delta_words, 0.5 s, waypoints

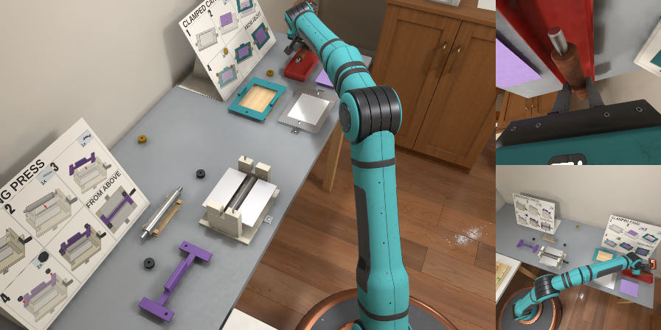R 210 923 1407, 21 82 53, -89 -6 45, 27. Camera 1795, -1 75 67, 100 1 0

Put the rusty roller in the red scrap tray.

R right 2 down 43 tipaway 0 close 27
